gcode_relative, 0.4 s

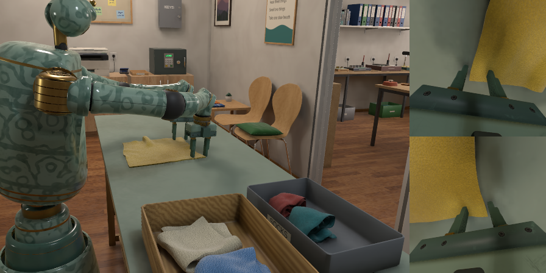R 571 9 14, -7 1 -100, 98 17 -6, 45. L 561 250 14, -6 1 -100, -100 -2 6, 43. Base. Camera 148 -1268 469, 32 91 -28, 95 -32 2

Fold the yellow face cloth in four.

T1 G91 G1 X-0.4 Y-0.2 Z-1.1 A0.0 B0.0 C0.0 S39.0
T2 G91 G1 X-0.7 Y0.7 Z-0.8 A0.0 B0.1 C0.5 S39.5
